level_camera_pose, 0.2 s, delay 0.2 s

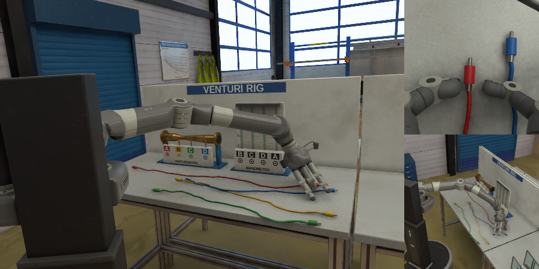R 413 473 1160, 46 88 -9, -9 -6 -99, 26, tips 0 -25 157, 30 122 159, 0 24 160, -30 126 156. Base. Camera 479, -1 20 98, 100 6 0
R603618540546588491491494401026t500500500i500500500m500500500r500500500 B500500500

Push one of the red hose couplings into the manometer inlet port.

R603618540546588491491494401017t500504501i500502498m500495500r500499501
